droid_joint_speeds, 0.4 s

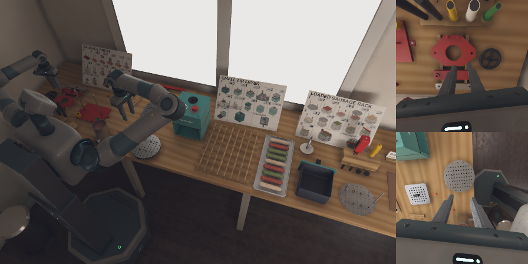R joints 124 40 -94 130 -59 87 2, 400 -149 319, 0 0 -100, -100 6 0, 48. L joints 97 84 -97 94 90 -89 -150, 490 633 123, 0 0 -100, -33 94 0, 28. Torso joints 668. Base. Camera -285 -1028 1446, 53 34 -78, 50 -87 -4

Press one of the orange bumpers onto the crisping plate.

[0.00, 0.00, 0.00, 0.00, 0.00, 0.00, 0.00, 0.63, -0.07, -0.20, 0.01, 0.06, 0.00, 0.06, 0.33, 0.72, 0.000, 0.000, 0.000, 0.000]
